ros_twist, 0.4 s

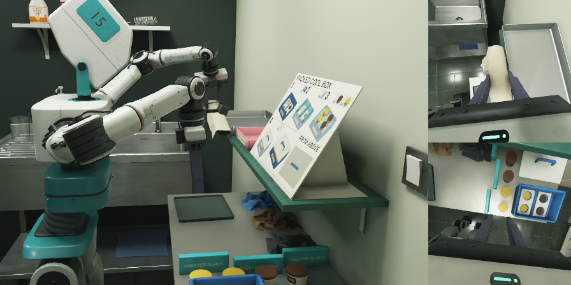R 399 -335 307, 9 0 -100, 0 -100 0, 40. L 547 347 411, 16 42 -89, 99 -1 17, 48. Base. Camera 280 -1344 673, 15 96 -24, 99 -15 1

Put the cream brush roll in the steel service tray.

right_twist: {linear: {x: 0.000, y: 0.000, z: 0.000}, angular: {x: 0.00, y: 0.00, z: 0.00}}
right_gripper: {position: 0.040}
left_twist: {linear: {x: 0.160, y: 0.039, z: 0.005}, angular: {x: 0.02, y: -0.12, z: -0.01}}
left_gripper: {position: 0.041}
cmd_vel: {linear: {x: 0.000, y: 0.000}, angular: {z: 0.000}}
